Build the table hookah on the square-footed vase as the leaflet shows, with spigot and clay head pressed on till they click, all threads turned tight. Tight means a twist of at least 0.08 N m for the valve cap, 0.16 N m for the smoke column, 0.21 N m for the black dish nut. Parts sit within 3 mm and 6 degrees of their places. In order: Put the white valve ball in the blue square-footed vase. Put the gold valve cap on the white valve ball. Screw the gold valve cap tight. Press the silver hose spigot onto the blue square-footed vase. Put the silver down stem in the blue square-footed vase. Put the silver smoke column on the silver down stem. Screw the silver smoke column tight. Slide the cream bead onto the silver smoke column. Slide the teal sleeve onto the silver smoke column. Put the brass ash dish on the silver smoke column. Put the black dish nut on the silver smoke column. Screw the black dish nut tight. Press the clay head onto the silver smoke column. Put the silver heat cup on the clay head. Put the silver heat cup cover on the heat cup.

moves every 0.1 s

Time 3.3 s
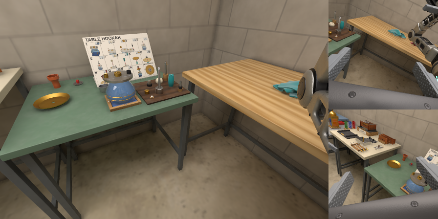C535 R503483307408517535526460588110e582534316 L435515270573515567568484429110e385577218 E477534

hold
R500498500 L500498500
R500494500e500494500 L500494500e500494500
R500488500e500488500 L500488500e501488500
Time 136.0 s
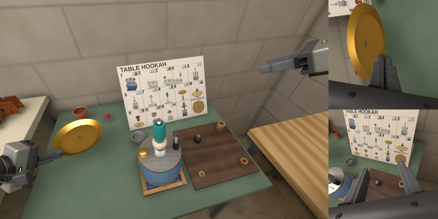C543 R568548345442557558571500571050e617559256 L417603311534565568471576442002e404590205 E500543

L532454499501517499500
L534455499501518499500
L536457499500518499500
L538459499500518500500
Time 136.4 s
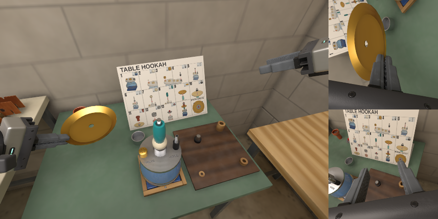C543 R568548345442557558571500571050e617559256 L429586310549565559458576451002e392584218 E500543

L539460498501518499500e480485544
L541462498501519499500e484484547
L543464497501520499500
L545468497501521499500
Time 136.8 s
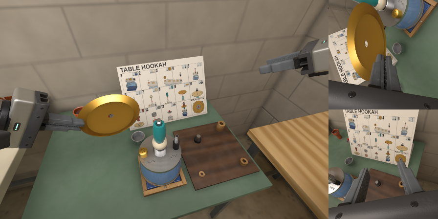C543 R568548345442557558571500571050e617559256 L447570309563565542446576464002e383576238 E500543

L546472497501521499500e503486555
L545477498501516498500e513494552
L543483499501509498500e519500544
L539494500500504498500
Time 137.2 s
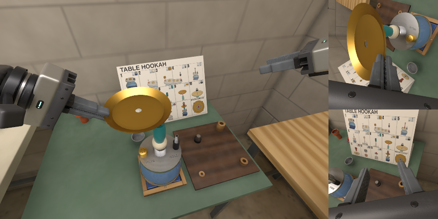C543 R568548345442557558571500571050e617559256 L468559308572565524438576480002e387571260 E500543

L533503500
L522511501
L512514501501500499500
L505509500
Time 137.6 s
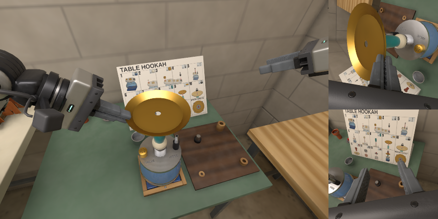C543 R568548345442557558571500571050e617559256 L477562308572565523438576480002e392574265 E500543

hold
L500500500
hold
hold
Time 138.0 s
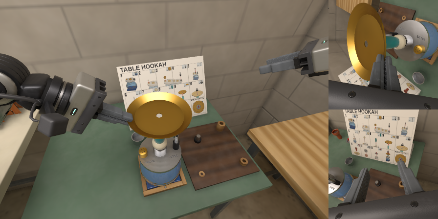C543 R568548345442557558571500571050e617559256 L478564308572565523438576481002e392575264 E500543

L499501499
L499503498
L499505498
L500505499
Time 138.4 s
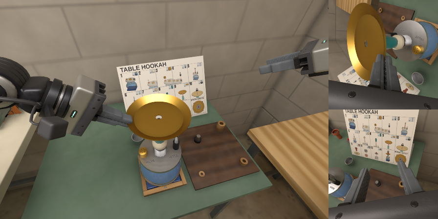C543 R568548345442557558571500571050e617559256 L478565307573565523438576481002e392575263 E500543

L500505500
L500505500
L500506500
L500506500
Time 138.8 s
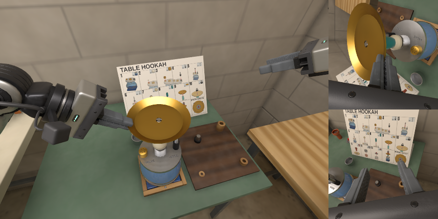C543 R568548345442557558571500571050e617559256 L478567307573565523438576481002e392576261 E500543

L500505500
L500504500
L500503500
hold
